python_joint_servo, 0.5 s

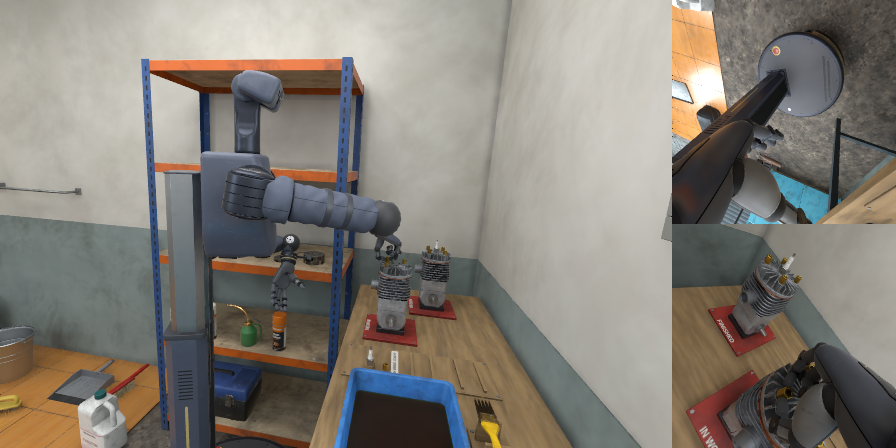R joints 81 -2 -93 82 44 -82 85, 544 136 254, 0 -1 -100, 100 8 0, 7, tips 18 32 106, 18 63 108, 7 45 63, -9 41 56, -22 41 51. L joints -39 14 9 136 54 -102 136, 199 150 119, 26 -88 -40, 57 -20 80, 96, tips 15 12 123, 21 -106 124, 4 -106 125, -13 -107 122, -28 -104 102. Torso joints 828. Base. Camera 116 -969 602, 20 96 -18, 98 -19 5
right.servo_j([1.406, -0.041, -1.622, 1.432, 0.773, -1.423, 1.475])
right.gripper.move(0.007)
right.move_thumb(0.018, 0.032, 0.106)
right.move_index(0.018, 0.063, 0.108)
right.move_middle(0.007, 0.045, 0.063)
right.move_ring(-0.009, 0.041, 0.056)
right.move_little(-0.022, 0.041, 0.051)
left.servo_j([-0.673, 0.245, 0.159, 2.367, 0.938, -1.774, 2.369])
left.gripper.move(0.096)
left.move_thumb(0.015, 0.012, 0.123)
left.move_index(0.021, -0.106, 0.124)
left.move_middle(0.004, -0.106, 0.125)
left.move_ring(-0.013, -0.107, 0.122)
left.move_little(-0.028, -0.104, 0.102)
torso.move(0.828)
base.move(0.000, 0.000, 0.000)

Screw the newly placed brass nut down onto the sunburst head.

right.servo_j([1.440, 0.132, -1.631, 1.409, 1.238, -0.861, 0.364])
right.gripper.move(0.009)
right.move_thumb(0.018, 0.030, 0.106)
right.move_index(0.018, 0.064, 0.108)
right.move_middle(0.007, 0.043, 0.073)
right.move_ring(-0.010, 0.040, 0.062)
right.move_little(-0.021, 0.039, 0.058)
left.servo_j([-0.673, 0.246, 0.161, 2.374, 0.941, -1.780, 2.375])
torso.move(0.826)
